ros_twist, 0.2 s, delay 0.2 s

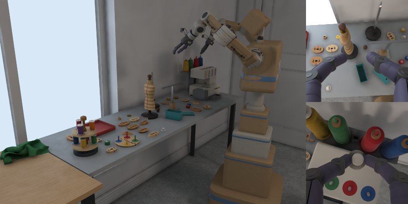R 556 -446 382, 53 0 -85, 0 -100 0, 14, tips 0 -14 146, 0 17 147. L 492 323 479, 68 -18 -71, -26 -97 0, 28, tips 0 22 146, 0 -22 147. Base. Camera -207 2072 721, 43 -85 -30, -89 -45 0

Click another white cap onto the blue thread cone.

right_twist: {linear: {x: 0.003, y: 0.005, z: 0.000}, angular: {x: 0.00, y: 0.00, z: 0.00}}
right_gripper: {position: 0.000}
right_thumb: {thumb_x: 0.000, thumb_y: 0.000, thumb_z: 0.000}
right_index: {index_x: 0.000, index_y: 0.000, index_z: 0.000}
left_twist: {linear: {x: 0.004, y: 0.005, z: -0.003}, angular: {x: 0.00, y: 0.00, z: 0.00}}
left_gripper: {position: 0.028}
left_thumb: {thumb_x: 0.000, thumb_y: 0.000, thumb_z: 0.000}
left_index: {index_x: 0.000, index_y: 0.000, index_z: 0.000}
cmd_vel: {linear: {x: -0.022, y: -0.141}, angular: {z: 0.00}}
